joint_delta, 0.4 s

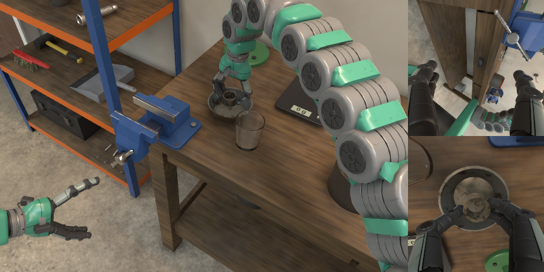R joints 10 18 2 9 0 29 -33, 769 -365 944, 7 2 -100, 94 33 7, 36, tips 0 -27 145, 12 27 146, -12 25 146. L joints 13 20 6 16 49 30 63, 690 137 901, -4 -89 -46, 18 -46 87, 126, tips 0 75 145, 12 -74 147, -12 -74 147. Camera 173 186 1648, 54 -41 -74, -60 -80 1

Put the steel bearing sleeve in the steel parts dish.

R499505502509503484497485t500514496i500488497m500489497 L500500500500500500500499t500500500
